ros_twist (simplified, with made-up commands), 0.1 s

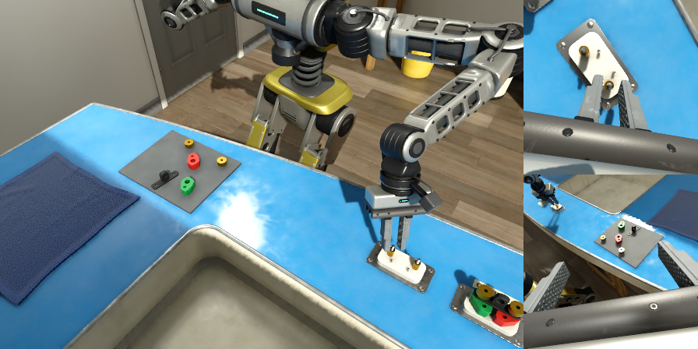R 250 -246 323, 46 77 -44, 86 -50 2, 110. L 313 542 53, 24 29 -92, 77 -63 0, 20. Base. Camera 784 671 688, -48 -51 -72, -71 70 -3

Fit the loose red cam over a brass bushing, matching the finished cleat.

right_twist: {linear: {x: 0.000, y: 0.000, z: 0.000}, angular: {x: 0.00, y: 0.00, z: 0.00}}
right_gripper: {position: 0.110}
left_twist: {linear: {x: 0.021, y: -0.079, z: 0.134}, angular: {x: -0.06, y: 0.06, z: -0.17}}
left_gripper: {position: 0.050}
cmd_vel: {linear: {x: 0.000, y: 0.000}, angular: {z: 0.00}}
